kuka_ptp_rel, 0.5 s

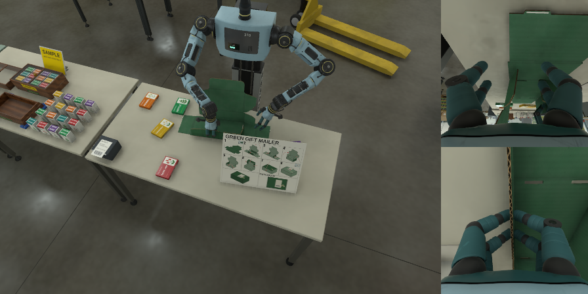R joints 49 18 -67 74 51 -85 -135, 491 -77 851, 0 0 -100, -100 -9 0, 0, tips 19 -9 126, 19 4 124, -19 4 124, -19 -9 126. L joints 8 65 -48 119 69 -52 -137, 324 181 848, 4 -46 -89, 100 10 0, 84, tips 19 50 131, 19 -50 132, -19 -50 131, -19 51 131. Torso joints 793. Base. Camera 1423 316 2190, -52 -20 -83, -29 96 -4

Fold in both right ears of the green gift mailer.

R: PTP_REL {A1 -0.01, A2 0.03, A3 0.00, A4 0.05, A5 0.00, A6 0.00, A7 0.02}
L: PTP_REL {A1 10.44, A2 -12.52, A3 -1.94, A4 -10.31, A5 -2.48, A6 -10.22, A7 0.40}
L: GRIP(84.6)
